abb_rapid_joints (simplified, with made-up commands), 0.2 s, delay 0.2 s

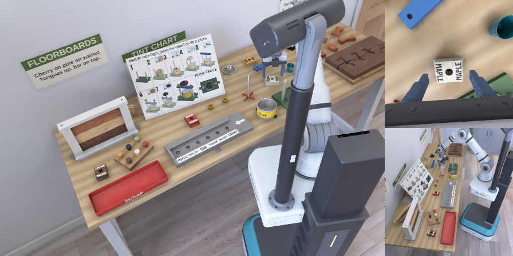R joints 2 41 95 0 43 6, 634 -20 53, 0 0 -100, -13 -99 0, 78. Torso joints 523. Base. Camera -638 414 1119, 68 0 -73, -11 -99 -10
MoveAbsJ [1.9,41.3,95.3,-0.1,43.3,5.9], v10, fine, tool0;
g_MoveTo 78.0;
Set_torso [523.2];
Set_base [0.0,0.0,0.0];

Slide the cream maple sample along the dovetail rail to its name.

MoveAbsJ [1.8,43.2,95.7,-0.8,40.8,7.1], v100, fine, tool0;
